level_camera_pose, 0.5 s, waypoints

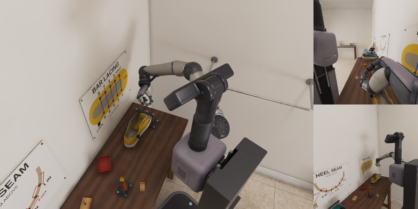R -35 832 777, 49 58 -65, -67 -23 -71, 0, tips 15 33 91, 16 43 92, 6 38 52, -8 36 47. Base. Camera 1098, 0 73 69, 100 0 0
R491708444549558435433477429000t500500500i500500500m500500500r500500500 B500500500

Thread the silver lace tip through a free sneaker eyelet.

R505685444542554427432465436001t504523481i506480481r500499501
